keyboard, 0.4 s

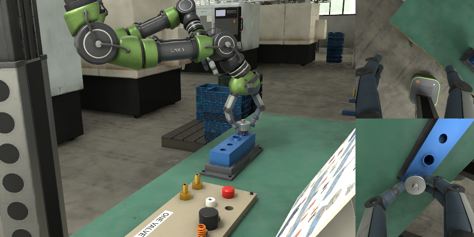R 187 298 1034, 0 100 -2, -99 -1 -12, 35, tips 0 -27 145, 12 26 147, -12 26 147. L 122 178 1345, 37 93 7, 9 4 -100, 126, tips 0 75 145, 12 -74 147, -12 -74 147. Base. Camera 397, -1 26 97, 100 3 0

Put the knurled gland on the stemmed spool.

R> f10 x15
